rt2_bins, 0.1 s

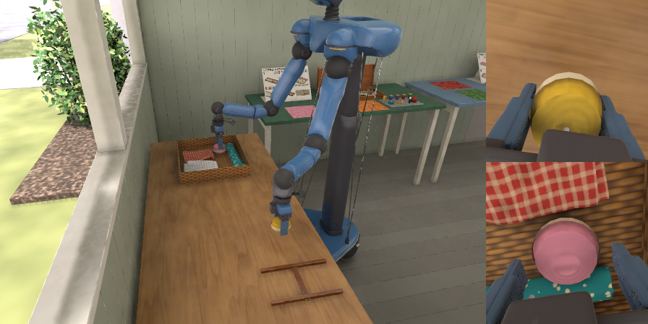R 569 -233 69, 1 0 -100, -1 -100 0, 94. L 455 594 67, 0 0 -100, 0 -100 0, 65. Base. Camera 820 1585 929, -19 -86 -48, -98 22 -2

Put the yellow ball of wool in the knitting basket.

0 128 128 134 128 128 128 1 129 122 135 128 128 128 81 128 128 128
